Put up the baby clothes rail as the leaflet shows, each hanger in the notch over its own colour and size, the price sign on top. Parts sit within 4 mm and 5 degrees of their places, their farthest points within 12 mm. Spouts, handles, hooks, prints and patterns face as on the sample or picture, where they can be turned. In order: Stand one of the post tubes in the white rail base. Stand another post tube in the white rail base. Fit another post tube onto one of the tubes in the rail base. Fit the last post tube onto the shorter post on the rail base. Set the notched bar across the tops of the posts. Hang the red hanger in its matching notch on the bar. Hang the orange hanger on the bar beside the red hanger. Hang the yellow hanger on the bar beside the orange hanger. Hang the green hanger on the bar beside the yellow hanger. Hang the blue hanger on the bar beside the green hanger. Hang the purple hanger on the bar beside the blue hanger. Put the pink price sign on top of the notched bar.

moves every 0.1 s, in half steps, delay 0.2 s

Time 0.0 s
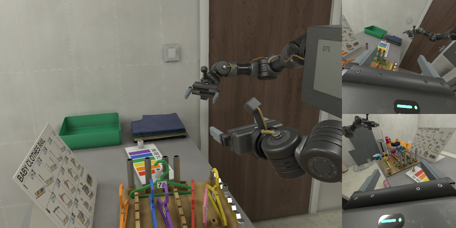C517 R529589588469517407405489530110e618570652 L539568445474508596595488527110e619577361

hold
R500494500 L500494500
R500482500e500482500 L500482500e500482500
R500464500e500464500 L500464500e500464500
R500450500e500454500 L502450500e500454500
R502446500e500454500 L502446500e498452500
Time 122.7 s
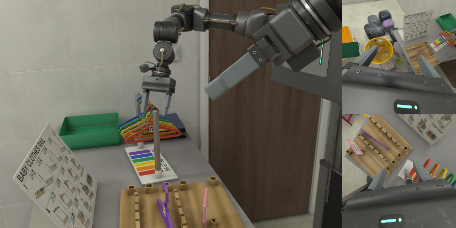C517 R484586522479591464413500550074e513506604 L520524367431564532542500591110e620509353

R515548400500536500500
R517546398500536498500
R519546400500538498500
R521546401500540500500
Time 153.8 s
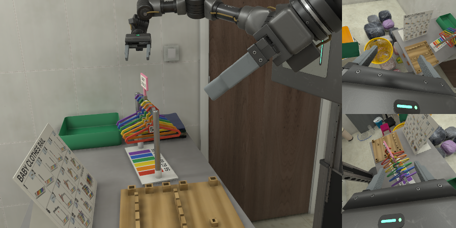C517 R464546601498564423400500503080e531492631 L520525367431564532542500591110e620509353

hold
hold
hold
hold
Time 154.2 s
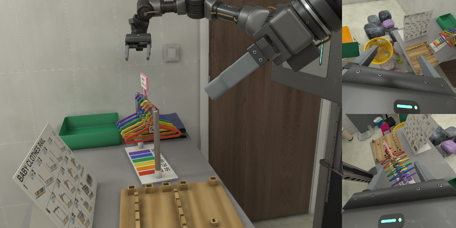C517 R464546602498564423400500503080e531492631 L520524367431564532542500591110e620509353

hold
hold
hold
hold
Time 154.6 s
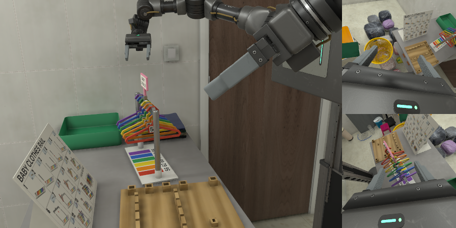C517 R464546601498564423400500503080e531492631 L520524367431564532542500591110e620509353

done
